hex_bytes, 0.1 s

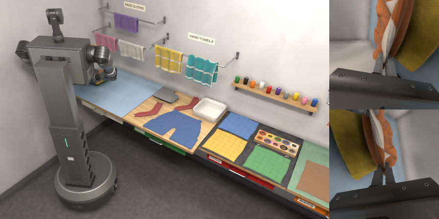R -591 1232 2170, 25 55 80, 33 -82 47, 8. L -697 1232 2247, 34 56 75, -33 82 -46, 8. Base. Camera 2112, 2 60 80, 100 -3 0

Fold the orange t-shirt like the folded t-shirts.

80B77A7F983D7F4806EF17F78787EB7BC825814EF7800800800
